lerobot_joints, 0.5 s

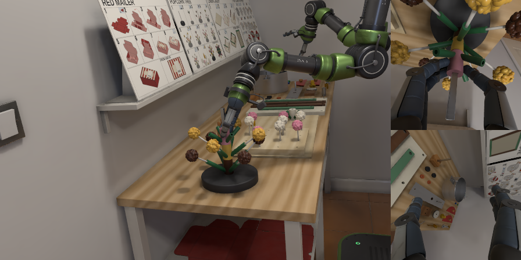R joints 37 -3 129 0 -107 0, 457 -506 308, 68 -52 -52, 41 -31 86, 126, tips 0 -75 146, 12 74 147, -12 74 147. L joints 26 5 100 -29 -72 -99, 539 476 172, 44 1 -90, -12 99 -4, 24, tips 0 21 145, 12 -20 147, -12 -19 147. Torso joints 799. Base. Camera 191 1496 507, 38 -88 -29, -92 -36 -12
{"right_j1.pos": 37.1, "right_j2.pos": -3.1, "right_j3.pos": 129.0, "right_j4.pos": 0.0, "right_j5.pos": -106.9, "right_j6.pos": 0.3, "right_grip.pos": 100, "right_thumb_x.pos": 0.0, "right_thumb_y.pos": -74.9, "right_thumb_z.pos": 145.6, "right_index_x.pos": 11.5, "right_index_y.pos": 73.7, "right_index_z.pos": 146.7, "right_middle_x.pos": -11.5, "right_middle_y.pos": 73.7, "right_middle_z.pos": 146.7, "left_j1.pos": 26.4, "left_j2.pos": 5.0, "left_j3.pos": 100.5, "left_j4.pos": -29.2, "left_j5.pos": -71.6, "left_j6.pos": -98.8, "left_grip.pos": 19, "left_thumb_x.pos": 0.0, "left_thumb_y.pos": 21.1, "left_thumb_z.pos": 145.2, "left_index_x.pos": 11.5, "left_index_y.pos": -19.8, "left_index_z.pos": 146.9, "left_middle_x.pos": -11.5, "left_middle_y.pos": -19.4, "left_middle_z.pos": 146.8, "t1.pos": 798.5, "forward.pos": 0.0, "left.pos": 0.0, "turn_left.pos": 0.0}

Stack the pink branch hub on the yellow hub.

{"right_j1.pos": 37.2, "right_j2.pos": -3.1, "right_j3.pos": 129.1, "right_j4.pos": 0.0, "right_j5.pos": -106.9, "right_j6.pos": 0.3, "right_grip.pos": 100, "right_thumb_x.pos": 0.0, "right_thumb_y.pos": -74.8, "right_thumb_z.pos": 145.6, "right_index_x.pos": 11.5, "right_index_y.pos": 73.6, "right_index_z.pos": 146.8, "right_middle_x.pos": -11.5, "right_middle_y.pos": 73.6, "right_middle_z.pos": 146.8, "left_j1.pos": 26.4, "left_j2.pos": 5.0, "left_j3.pos": 100.5, "left_j4.pos": -29.2, "left_j5.pos": -71.7, "left_j6.pos": -98.8, "left_grip.pos": 32, "left_thumb_x.pos": 0.0, "left_thumb_y.pos": 28.6, "left_thumb_z.pos": 144.9, "left_index_x.pos": 11.5, "left_index_y.pos": -28.6, "left_index_z.pos": 146.8, "left_middle_x.pos": -11.5, "left_middle_y.pos": -28.2, "left_middle_z.pos": 146.8, "t1.pos": 798.4, "forward.pos": 0.0, "left.pos": 0.1, "turn_left.pos": 0.0}
